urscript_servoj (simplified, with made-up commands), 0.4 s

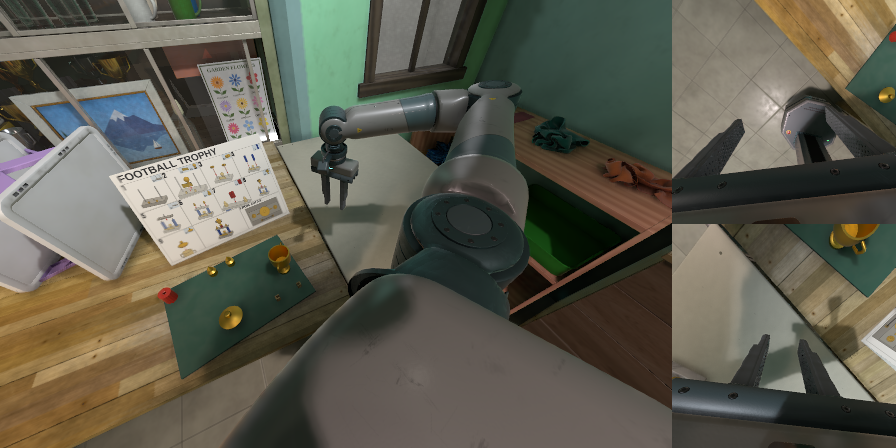R joints 87 88 -96 125 -96 83 -62, 403 -498 195, -1 -1 -100, 99 14 -1, 45. L joints 108 72 -83 130 -70 104 -96, 410 365 395, 0 0 -100, 37 -93 0, 128. Torso joints 850. Base. Head -55 50. Camera 98 -64 713, 37 -53 -76, -82 -57 0
right: servoj([1.5163, 1.5430, -1.6732, 2.1735, -1.6668, 1.4511, -1.0773])
right: rq_move(166)
left: servoj([1.8796, 1.2489, -1.4460, 2.2749, -1.2178, 1.8201, -1.6829])
left: rq_move(0)
set_torso([0.850])
set_base([0.000, 0.000, 0.0000])
set_head([-0.9617, 0.8672])

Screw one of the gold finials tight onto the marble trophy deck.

right: servoj([1.5149, 1.2026, -1.7340, 2.1001, -1.7022, 1.3950, -0.9194])
left: servoj([1.8804, 1.2505, -1.4452, 2.2762, -1.2163, 1.8200, -1.6828])
set_base([0.000, 0.000, 0.0003])
